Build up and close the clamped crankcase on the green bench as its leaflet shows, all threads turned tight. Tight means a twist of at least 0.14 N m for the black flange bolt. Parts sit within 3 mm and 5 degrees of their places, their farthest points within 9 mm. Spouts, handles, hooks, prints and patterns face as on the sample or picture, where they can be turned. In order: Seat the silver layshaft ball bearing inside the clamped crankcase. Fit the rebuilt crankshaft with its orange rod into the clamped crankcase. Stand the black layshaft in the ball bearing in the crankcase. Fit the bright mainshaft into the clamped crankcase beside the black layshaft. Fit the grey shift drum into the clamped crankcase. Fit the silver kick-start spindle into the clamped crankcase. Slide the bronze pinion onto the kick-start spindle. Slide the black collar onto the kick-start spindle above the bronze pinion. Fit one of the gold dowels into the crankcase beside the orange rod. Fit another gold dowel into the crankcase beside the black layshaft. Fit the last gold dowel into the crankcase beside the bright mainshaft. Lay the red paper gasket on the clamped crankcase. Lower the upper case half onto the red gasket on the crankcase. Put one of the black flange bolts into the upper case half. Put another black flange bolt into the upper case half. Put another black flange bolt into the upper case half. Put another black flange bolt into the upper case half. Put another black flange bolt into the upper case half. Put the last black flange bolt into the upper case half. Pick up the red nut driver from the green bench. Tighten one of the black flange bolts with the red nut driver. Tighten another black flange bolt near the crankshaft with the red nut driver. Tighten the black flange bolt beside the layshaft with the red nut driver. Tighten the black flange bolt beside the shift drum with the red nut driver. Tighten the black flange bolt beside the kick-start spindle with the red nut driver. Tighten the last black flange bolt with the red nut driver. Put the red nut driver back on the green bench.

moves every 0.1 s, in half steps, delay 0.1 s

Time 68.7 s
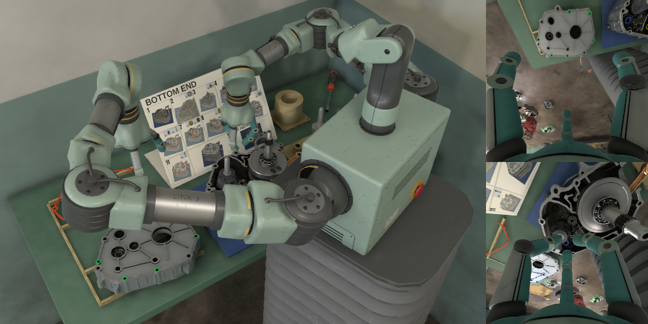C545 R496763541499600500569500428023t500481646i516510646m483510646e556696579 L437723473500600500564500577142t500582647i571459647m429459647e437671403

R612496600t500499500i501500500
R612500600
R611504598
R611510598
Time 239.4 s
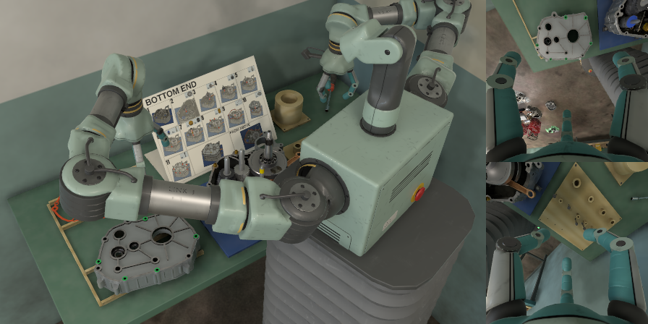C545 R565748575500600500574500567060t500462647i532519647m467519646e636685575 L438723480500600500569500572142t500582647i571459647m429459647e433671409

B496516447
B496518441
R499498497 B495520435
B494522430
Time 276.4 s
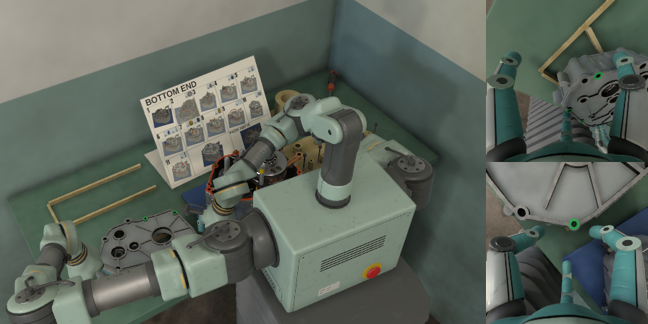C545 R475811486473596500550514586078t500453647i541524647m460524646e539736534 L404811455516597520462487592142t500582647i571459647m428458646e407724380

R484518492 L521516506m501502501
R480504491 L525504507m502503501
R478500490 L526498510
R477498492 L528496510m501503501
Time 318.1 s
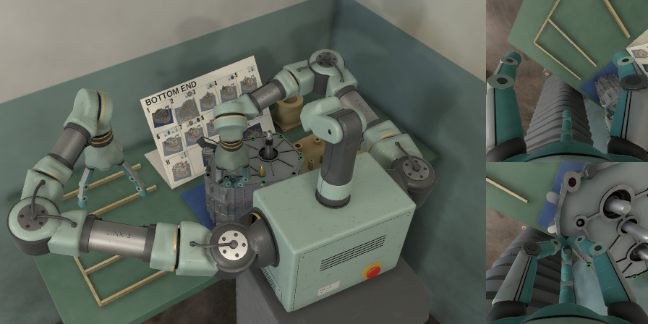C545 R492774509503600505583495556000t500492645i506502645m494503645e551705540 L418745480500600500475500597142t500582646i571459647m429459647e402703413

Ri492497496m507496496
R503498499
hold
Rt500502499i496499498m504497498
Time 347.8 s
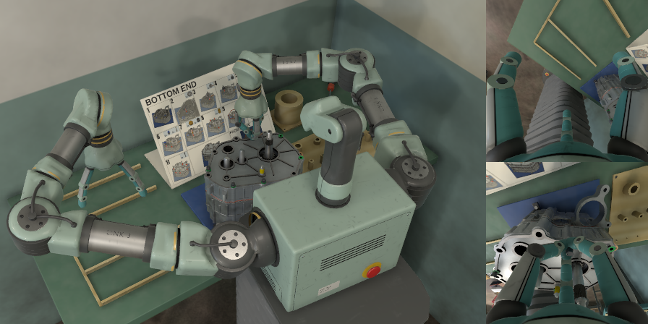C545 R505774558504600497598496483000t500497644i506501645m494503645e573709548 L418746480500600500475500597142t500582646i571459647m429459647e402703413

R504496499t500500499i498500499m502500499
R503494497t500498500i501501500m498500500
Rt500496500i502502500m497501500
Rt500496500i503503500m497502500
R503490497t500495500i503503500m497503500
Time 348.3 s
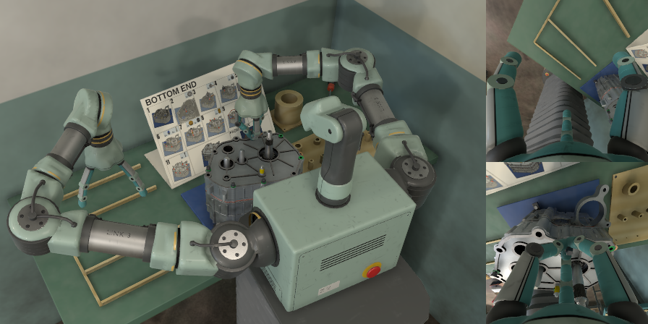C545 R505774558504600497598496483000t500495644i508502645m492503645e573709548 L418745480500600500475500597142t500582646i571459647m429459647e402703413

R503484497501500503500t500491502i508506501m493505501
R505478498502500505500t500491502m494505501
R505474498504500506500
R507474498504500506500i501502501
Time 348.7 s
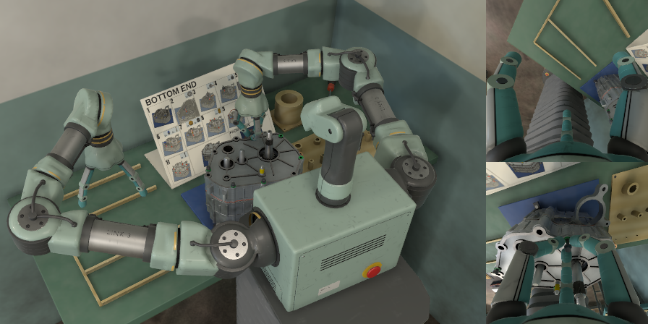C545 R505772558503600498598496483015t500486646i514507646m486507646e573708548 L418745480500600500475500597142t500582646i571459647m429459647e402703413

R506476496t500498500
Rt500499500
R503490497501500503500
hold
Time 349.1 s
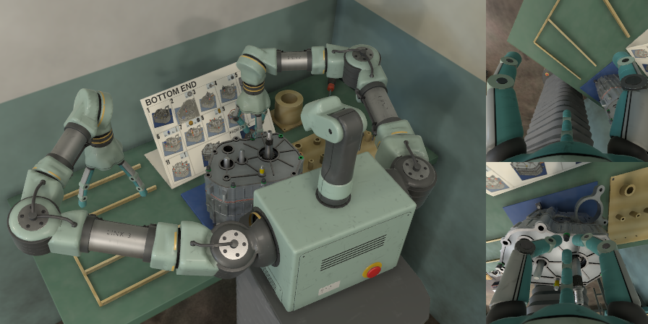C545 R506769558501600500598499483020t500482646i516509647m484509646e575706548 L419745480500600500475500597142t500582646i571459647m429459647e402703413

hold
hold
R515496505
R530494511
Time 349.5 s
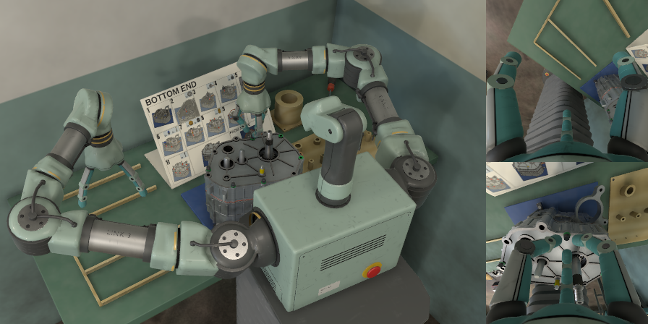C545 R506769558500600500598500483020t500482646i515509647m484509646e576706548 L418746480500600500475500597142t500582646i571459647m429459647e402703413

R558496523
R586502533
R611508540
R629514545
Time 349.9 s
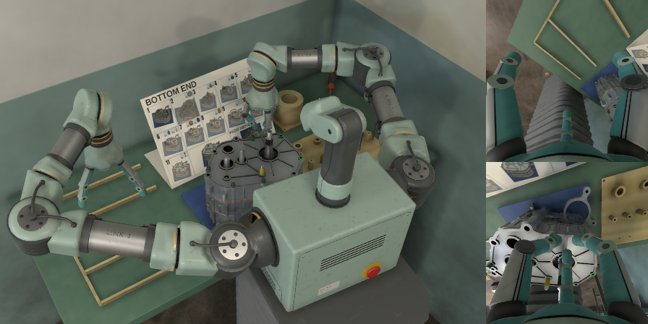C545 R516769563500600500598500482020t500482646i515509647m484509646e586706549 L418746480500600500475500597142t500582646i571459647m429459647e402703413

R637518545
R641522545
R639524544
R639526544
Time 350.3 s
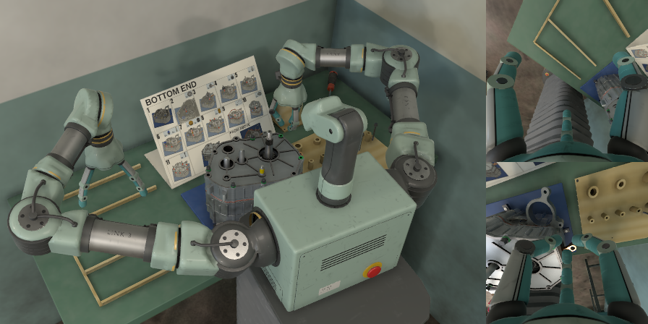C545 R537772570500600500598500483020t500482646i515509647m484509646e605708548 L419745480500600500475500597142t500582646i571459647m429459647e402703413

R639528544
R639530546
R638534548
R638538548
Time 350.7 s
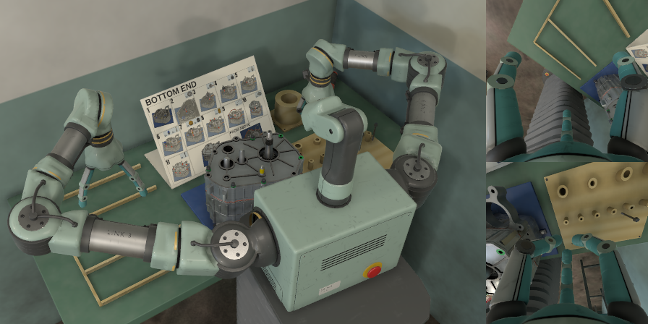C545 R556777577500600500598500483020t500482646i515509647m484509646e618710546 L419745480500600500475500597142t500582646i571459647m429459647e402703413

R635540549
R633544549
R631548550
R627552548
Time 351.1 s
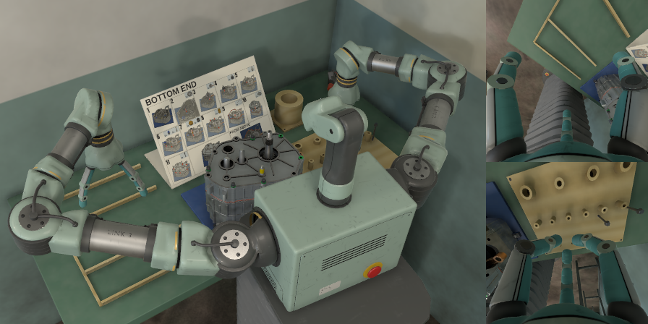C545 R579784586499600500598500483020t500482646i515509647m484509646e633715540 L419745480500600500475500597142t500582646i571459647m429459647e402703413

R616560544
R601564539
R570558525
R542546513
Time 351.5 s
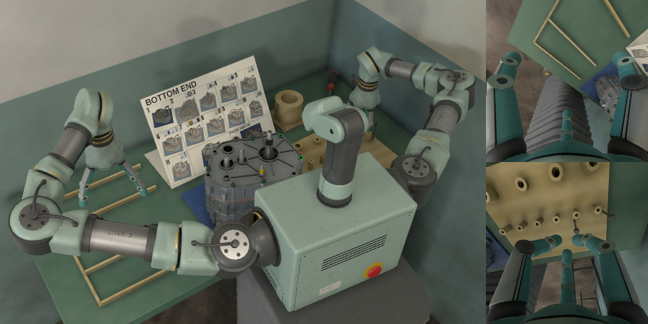C545 R596794593500600499598500483020t500482646i515509647m484509646e638720537 L419745480500600500475500597142t500582646i571459647m429459647e402703413

R518528504
R506516500
hold
hold
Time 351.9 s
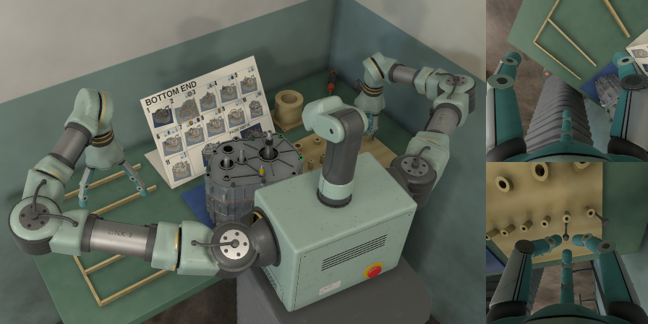C545 R598798594500600500598500483020t500482646i515509647m484509646e638721537 L419745480500600500475500597142t500582646i571459647m429459647e402703413

hold
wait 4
R497496497
hold
hold
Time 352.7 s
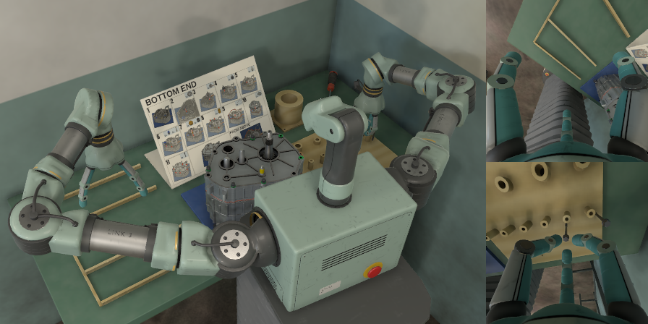C545 R598798594500600500598500483020t500482646i515509647m484509646e638722537 L419745480500600500475500597142t500582646i571459647m429459647e402703413

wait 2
R499506496
R498516495
R497530497
R499536497
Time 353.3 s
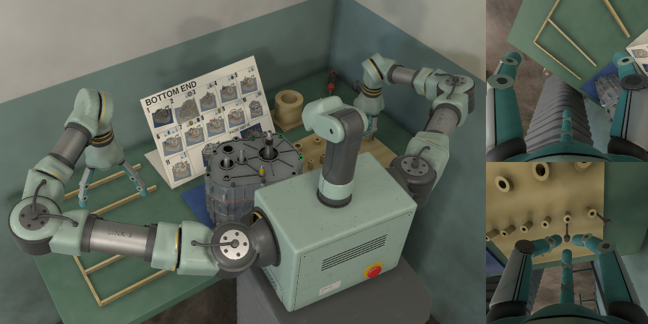C545 R597799593500600500598500483020t500482646i515509647m484509646e638722537 L419745480500600500475500597142t500582646i571459647m429459647e402703413

R501536498
R501530498t500504500i497498500m503498500
R501518498i496497500m504498500
R499510497t500504500i496497500m504498500
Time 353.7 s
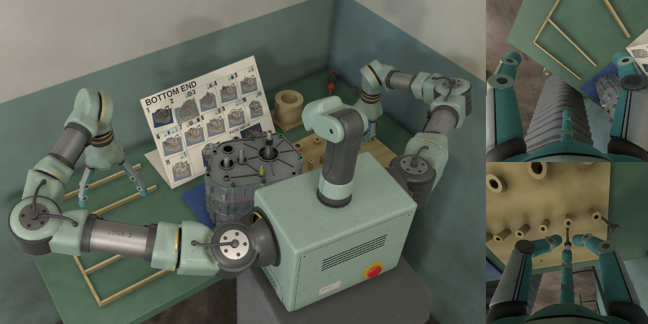C545 R597805593500600500598500483019t500483646i515509647m485509646e637725538 L419745480500600500475500597142t500582646i571459647m429459647e402703413

Rt500504500i495497500m504498500
R499500497t500504500i495498500m504497500
R501498498t500504500i495498500m504497500
Rt500504500i495497500m505497500
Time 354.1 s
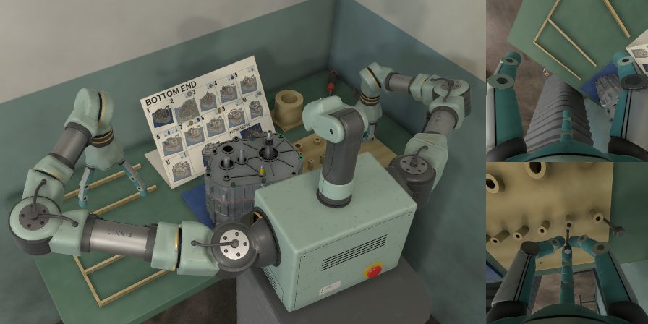C545 R597807593500600500598500482006t500489646i509505647m490506647e636726538 L419745480500600500475500597142t500582646i571459647m429459647e402703413

Rt500505500i497498500m503499500
Rt500502498i496497497m504498497
Rt500505496i491495494m508495494
Rt500507495i489493492m511493492
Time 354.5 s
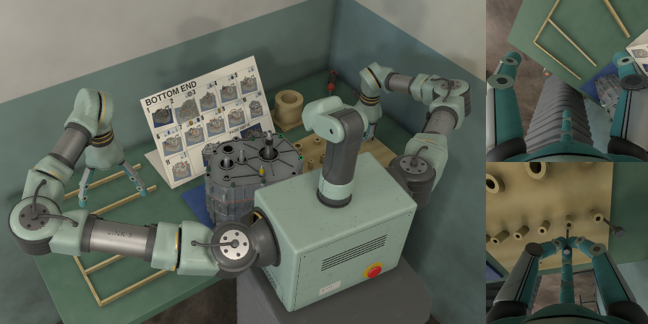C545 R597807593500600500598500483003t500491647i508505648m491505648e636726538 L419745480500600500475500597142t500582646i571459647m429459647e402703413

Ri490495493m510494494
Ri490495494
hold
hold
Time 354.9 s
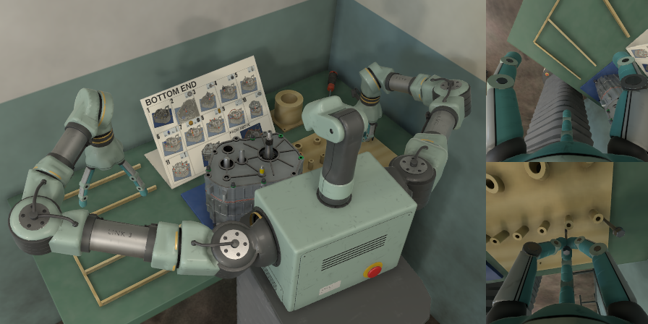C545 R597807593500600500598500483001t500491646i507503646m492504646e636726538 L419745480500600500475500597142t500582646i571459647m429459647e402703413

R501486498
R499472497
R486446491
R471426485
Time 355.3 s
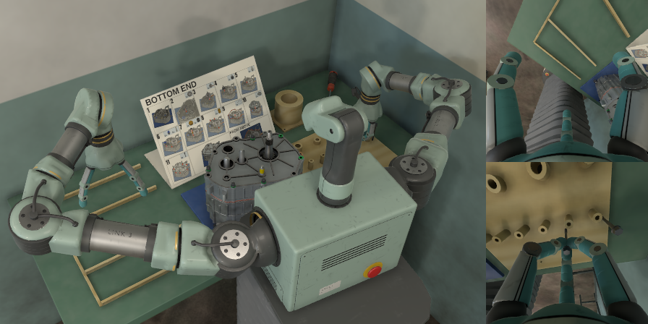C545 R597805593500600500598500483001t500491646i507503646m492504646e636725538 L419745480500600500475500597142t500582646i571459647m429459647e402703413

R446412474
R425406466
R407410458
R399414455
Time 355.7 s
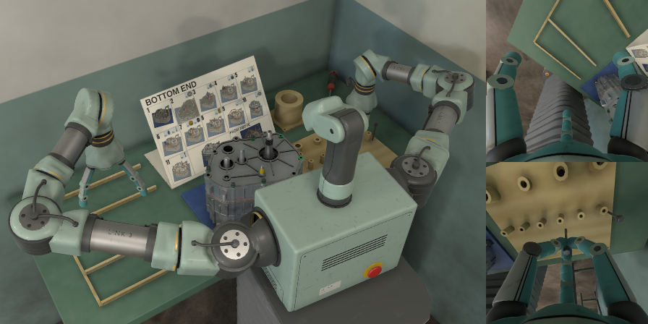C545 R589792590500600500598500483001t500491646i507503646m492504646e636720538 L419745480500600500475500597142t500582646i571459647m429459647e402703413

R394416451
R394416451
R394416451
R396418452
